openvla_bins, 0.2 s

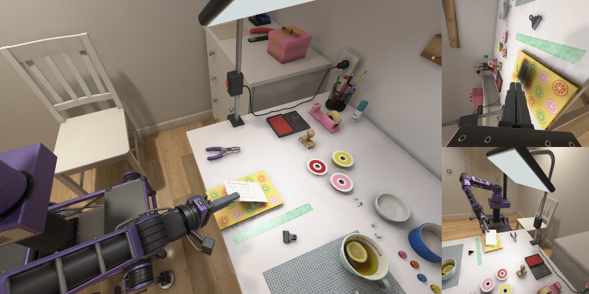R 38 141 564, 75 -16 64, -30 79 54, 0. Camera 608, -4 -62 -78

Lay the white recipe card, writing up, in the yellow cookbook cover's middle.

127 135 135 128 128 128 64
